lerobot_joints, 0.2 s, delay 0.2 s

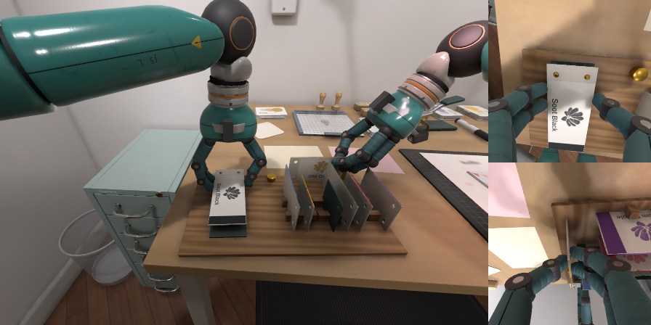R joints 50 48 -32 77 -91 77 22, 525 -199 57, 0 57 -82, -100 1 0, 0, tips 0 -8 145, 12 7 147, -12 7 147. L joints 69 18 -51 74 -126 99 -31, 493 22 38, -4 3 -100, 3 -100 -4, 55, tips 0 37 145, 12 -35 146, -12 -35 147. Torso joints 462. Base. Head -1 35. Camera 195 -2 286, 82 -1 -57, -2 -100 0
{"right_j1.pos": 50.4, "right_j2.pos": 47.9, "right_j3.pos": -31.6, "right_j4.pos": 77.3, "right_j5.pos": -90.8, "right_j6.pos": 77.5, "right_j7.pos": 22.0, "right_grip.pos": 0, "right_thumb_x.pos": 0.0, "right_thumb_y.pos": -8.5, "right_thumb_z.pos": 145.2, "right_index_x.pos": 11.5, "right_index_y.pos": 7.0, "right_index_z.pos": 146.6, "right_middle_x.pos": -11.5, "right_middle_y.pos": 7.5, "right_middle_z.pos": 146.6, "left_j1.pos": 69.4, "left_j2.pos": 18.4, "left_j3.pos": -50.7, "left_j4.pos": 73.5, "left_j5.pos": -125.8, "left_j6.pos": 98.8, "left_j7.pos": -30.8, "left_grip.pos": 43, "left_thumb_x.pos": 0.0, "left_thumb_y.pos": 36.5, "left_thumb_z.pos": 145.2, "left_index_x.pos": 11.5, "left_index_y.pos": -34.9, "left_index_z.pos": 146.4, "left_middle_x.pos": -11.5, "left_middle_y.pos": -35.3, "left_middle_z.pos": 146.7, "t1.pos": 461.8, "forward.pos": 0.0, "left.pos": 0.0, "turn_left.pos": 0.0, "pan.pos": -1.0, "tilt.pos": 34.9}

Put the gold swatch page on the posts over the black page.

{"right_j1.pos": 50.4, "right_j2.pos": 48.0, "right_j3.pos": -31.5, "right_j4.pos": 77.5, "right_j5.pos": -90.7, "right_j6.pos": 77.6, "right_j7.pos": 22.2, "right_grip.pos": 0, "right_thumb_x.pos": 0.0, "right_thumb_y.pos": -4.1, "right_thumb_z.pos": 143.6, "right_index_x.pos": 11.5, "right_index_y.pos": 3.0, "right_index_z.pos": 145.6, "right_middle_x.pos": -11.5, "right_middle_y.pos": 4.3, "right_middle_z.pos": 145.5, "left_j1.pos": 69.2, "left_j2.pos": 18.3, "left_j3.pos": -50.9, "left_j4.pos": 73.0, "left_j5.pos": -126.0, "left_j6.pos": 98.3, "left_j7.pos": -30.6, "left_grip.pos": 32, "left_thumb_x.pos": 0.0, "left_thumb_y.pos": 32.0, "left_thumb_z.pos": 144.6, "left_index_x.pos": 11.5, "left_index_y.pos": -31.1, "left_index_z.pos": 146.1, "left_middle_x.pos": -11.5, "left_middle_y.pos": -31.3, "left_middle_z.pos": 146.3, "t1.pos": 461.8, "forward.pos": -0.2, "left.pos": -0.2, "turn_left.pos": 0.0, "pan.pos": -1.0, "tilt.pos": 34.9}
